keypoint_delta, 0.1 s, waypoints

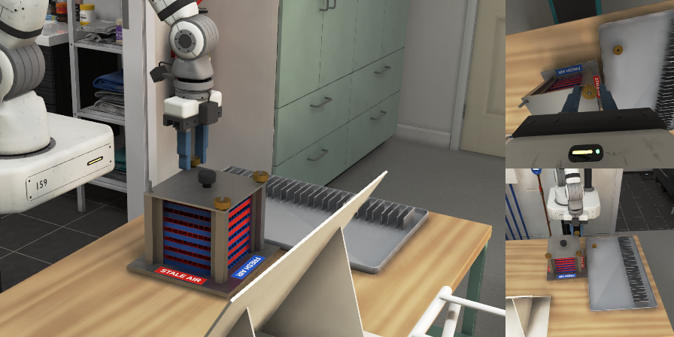R -95 485 1336, -1 100 0, 56 1 83, 36. Base. Camera 643, 1 35 94, 100 -3 0

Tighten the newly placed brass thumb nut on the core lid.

R500500500495500525504499475 B499500500
